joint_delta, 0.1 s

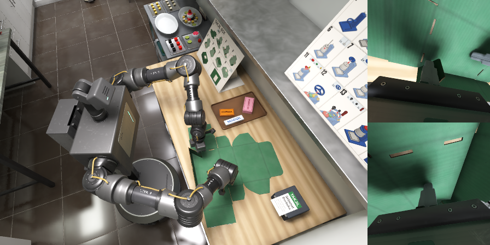R joints 96 20 -114 80 -58 35 51, 532 -117 18, -30 35 -89, -94 -27 21, 0. L joints 109 1 -120 103 -50 13 28, 458 0 43, -3 -13 -99, 28 -95 11, 0. Torso joints 694. Base. Camera 489 -530 1183, -9 53 -84, 100 2 -9

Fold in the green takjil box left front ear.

R488495494492505493497500 L485470501476511505452501 T499
